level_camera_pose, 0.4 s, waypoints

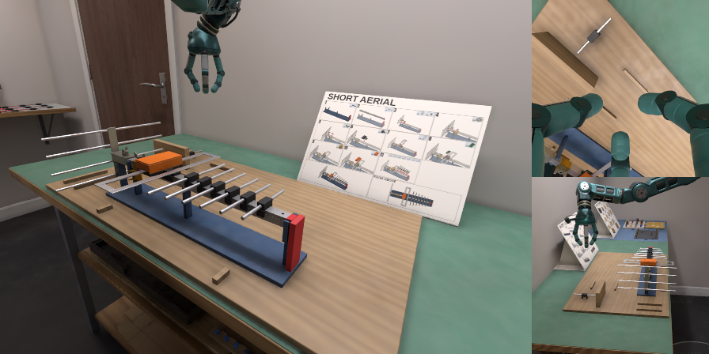R -182 57 839, 0 100 -1, 95 0 -30, 38, tips 0 -27 152, 24 14 153, -24 14 152. Base. Camera 315, 2 38 93, 100 -5 0
R455514460500600499595500470038t500500500i500500500m500500500 B500500500

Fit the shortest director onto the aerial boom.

R439511469500600500582500443038i501500499
